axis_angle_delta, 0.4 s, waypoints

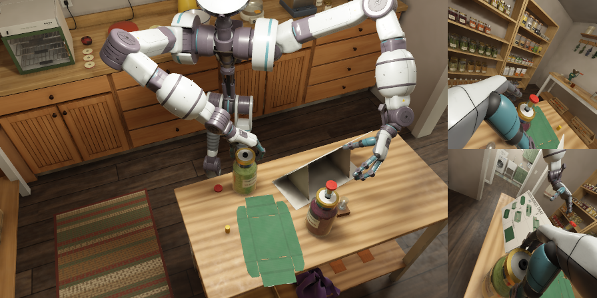R 466 163 233, 0 -1 -100, -12 99 -1, 87, tips 20 3 153, 34 111 155, 9 111 154. L 516 590 333, 18 -80 -58, -97 -24 2, 119, tips 21 14 152, 30 -130 154, 6 -130 154. Base. Camera 1492 272 1417, -66 -13 -74, -17 98 -2

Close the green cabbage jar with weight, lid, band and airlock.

right position: 0.1 -0.1 0.1; rotation: 0.00 0.00 1.00 35.1; gripper: 9.7; thumb: 0.0 -0.5 0.0; index: 0.0 0.6 0.0; middle: 0.0 0.6 0.0
left position: 0.0 -0.1 0.1; thumb: 0.0 0.0 0.0; index: 0.0 0.0 0.0; middle: 0.0 0.0 0.0
base: 0.0 0.0 0.0
